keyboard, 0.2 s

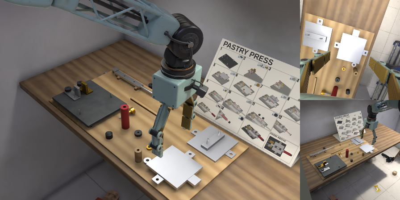R 70 707 755, -2 100 1, -62 -1 -79, 140. Base. Camera 844, 0 60 80, 100 0 0

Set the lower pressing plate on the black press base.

> d22 f5 s26 e5
